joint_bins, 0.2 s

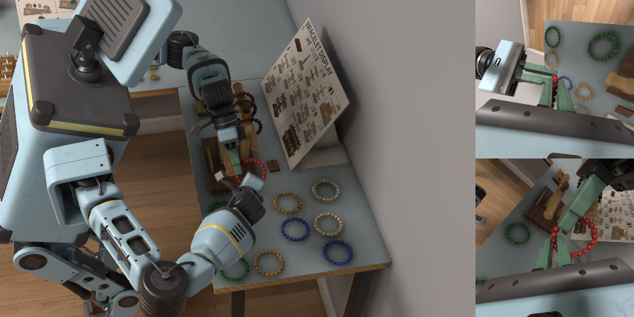R joints 116 78 -100 122 -55 38 -112, 444 -217 179, 23 79 -57, 62 34 71, 11. L joints 106 3 -76 96 -105 67 -101, 436 -183 209, 9 -60 -79, 24 79 -57, 10. Torso joints 417. Base. Camera 92 -1253 1481, 21 64 -74, 96 -29 1

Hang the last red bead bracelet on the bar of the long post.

128 128 128 128 128 128 128 61 128 128 128 128 128 128 128 1 128 128 128 128
